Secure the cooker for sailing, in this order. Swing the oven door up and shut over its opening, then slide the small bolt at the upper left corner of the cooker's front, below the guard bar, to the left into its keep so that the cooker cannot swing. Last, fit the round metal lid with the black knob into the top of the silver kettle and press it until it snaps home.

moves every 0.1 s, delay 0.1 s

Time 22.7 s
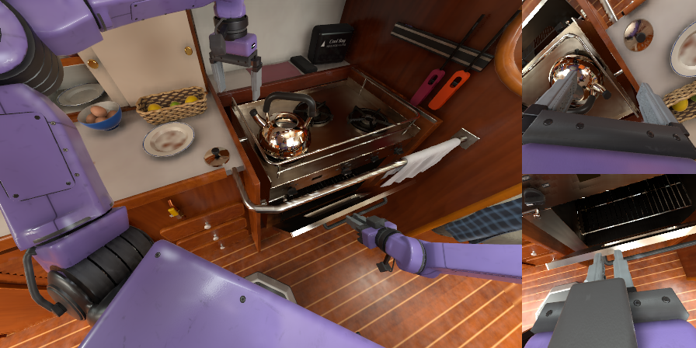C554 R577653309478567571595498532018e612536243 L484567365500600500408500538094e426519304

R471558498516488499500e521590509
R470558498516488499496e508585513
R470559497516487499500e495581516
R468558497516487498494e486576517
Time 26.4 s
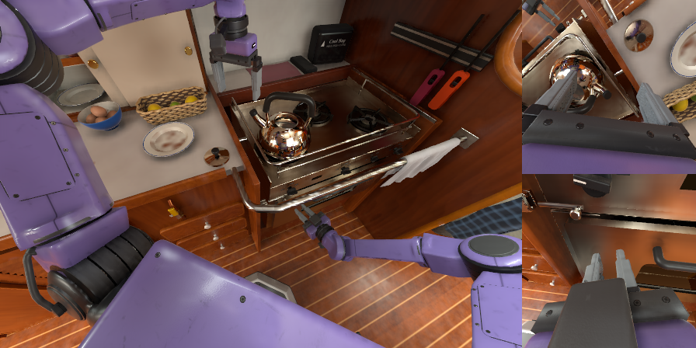C554 R539675330453534581582483555024e608588262 L484567365500600500408500538094e426519304

R470464495493503512500
R478473496495502509500
R487484497
hold
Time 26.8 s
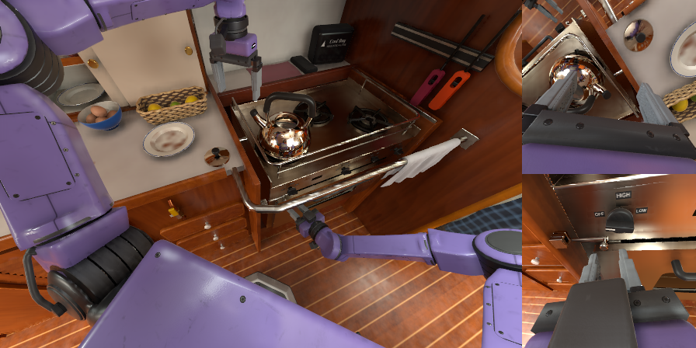C554 R529663328451534580585498552032e610583262 L484567364500600500408500538094e426519304

R498498500
hold
hold
hold
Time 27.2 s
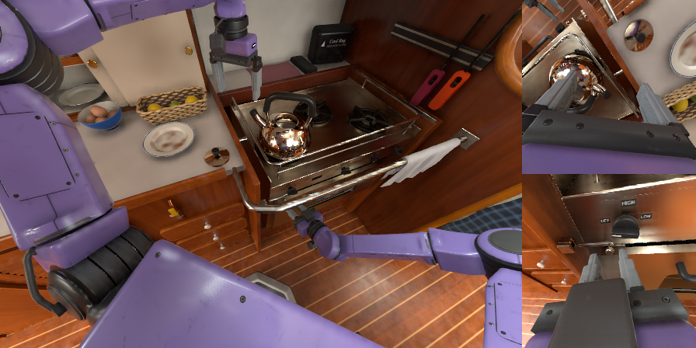C554 R528662327451534580585500552032e609583262 L484567364500600500408500538094e426519304

R497503505
R494506510
R491508514
R491509515
R491509515
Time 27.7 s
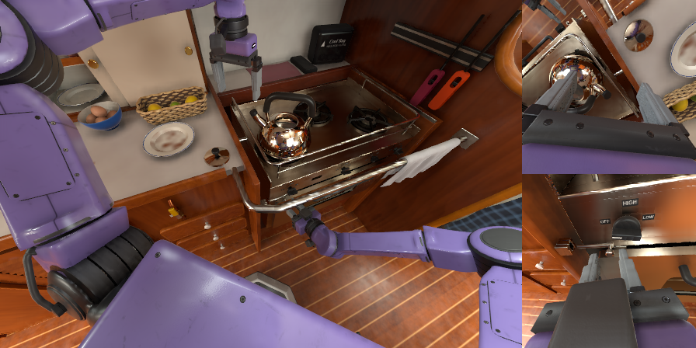C554 R526663330451534580585500552032e607584264 L484567364500600500408500538094e426519304

R492509514e492514503
R494506509e496512500
hold
hold
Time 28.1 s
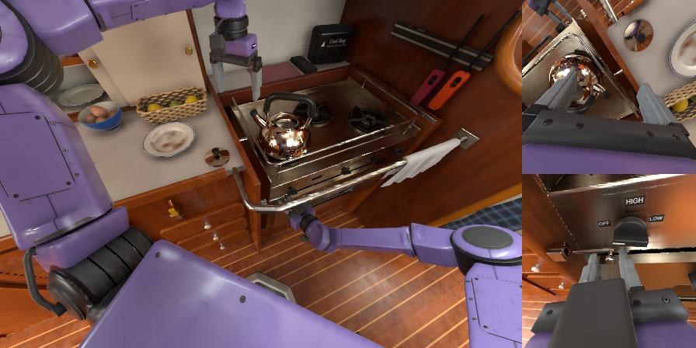C554 R523666335451534580585500552032e604589265 L484567364500600500408500538094e426519304

R500500500500500500468
hold
hold
hold
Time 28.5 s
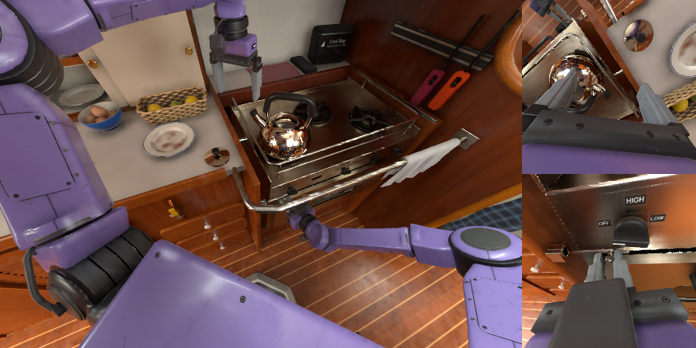C554 R523666335451534580585500552015e604589265 L484567364500600500408500538094e426519304

R500499500
R500497499
R500494497
R499491496
R499488494
